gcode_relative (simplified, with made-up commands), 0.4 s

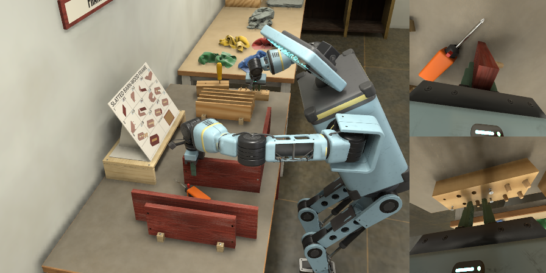R 359 -695 55, -7 -50 -86, 99 -13 0, 20. L 629 107 71, 0 0 -100, -13 -99 0, 19. Base. Camera 431 1433 1117, 9 -83 -55, -100 -9 -3

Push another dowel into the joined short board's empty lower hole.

T1 G91 G1 X0.5 Y-0.4 Z-0.2 A0.0 B0.0 C0.0 S0.0
T2 G91 G1 X0.0 Y0.0 Z0.0 A0.0 B0.0 C0.0 S0.3
